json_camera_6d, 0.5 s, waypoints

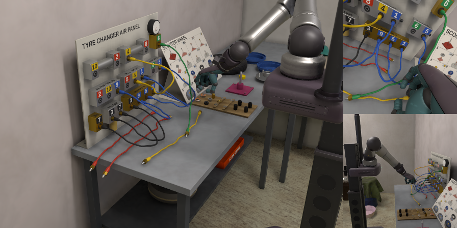R 137 -92 1637, -16 92 36, -72 -36 60, 11, tips 17 28 106, 17 66 108, 7 43 74, -10 40 66, -21 40 59. Base. Camera 1616, 1 -89 -45
{"arm": {"position": [0.137, -0.092, 1.637], "rotation": [-0.675, 0.159, -0.720, -0.719, -0.358, 0.595], "gripper": 0.011, "thumb": [0.017, 0.028, 0.106], "index": [0.017, 0.066, 0.108], "middle": [0.007, 0.043, 0.074], "ring": [-0.010, 0.040, 0.066], "little": [-0.021, 0.040, 0.059]}, "base": [0.000, 0.000, 0.000]}

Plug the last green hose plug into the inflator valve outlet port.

{"arm": {"position": [0.108, -0.005, 1.622], "rotation": [-0.336, 0.322, -0.885, -0.937, -0.206, 0.281], "gripper": 0.012, "thumb": [0.017, 0.028, 0.106], "index": [0.017, 0.066, 0.108], "middle": [0.007, 0.043, 0.074], "ring": [-0.010, 0.040, 0.066], "little": [-0.021, 0.040, 0.059]}, "base": [0.000, 0.000, 0.000]}
